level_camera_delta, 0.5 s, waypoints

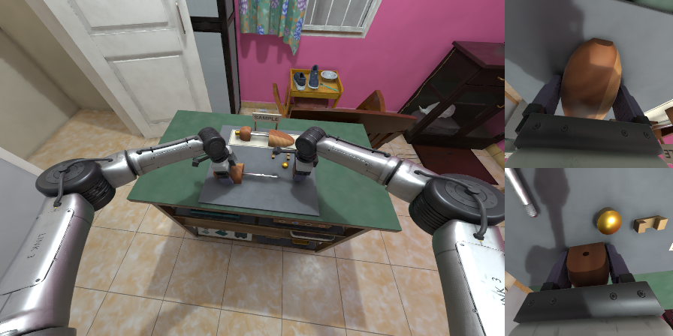R 185 563 366, 1 100 0, 12 0 99, 55. L -88 564 365, 25 97 -3, 12 0 99, 83. Camera 595, 0 83 56, 100 0 0

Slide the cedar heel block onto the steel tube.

R453500467500500501497 L499504500500500501460
